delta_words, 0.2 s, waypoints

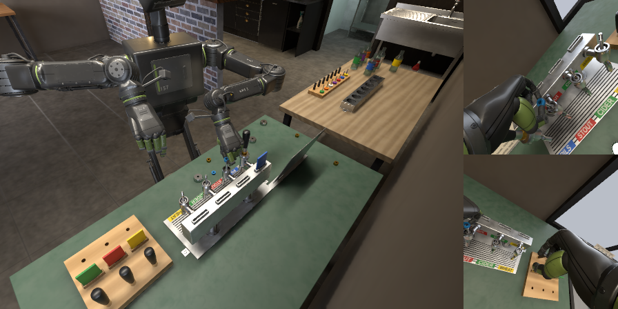R -192 453 493, 1 100 0, 58 0 -82, 8, tips 15 30 125, 15 64 125, 6 43 74, -9 40 66, -22 39 59. L 5 596 593, 6 100 -3, -47 5 88, 6, tips 17 -32 106, 19 -60 108, 7 -45 63, -10 -43 56, -22 -42 51. Base. Camera 1590, 2 69 73, 100 -3 0

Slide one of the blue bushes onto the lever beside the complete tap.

R right 0 tipaway 0 open 1t500499500i500500500m500500500r500500500l500500500 L down 5 close 6t499497498i501508495m500500500r500501500l500500500 B500500500
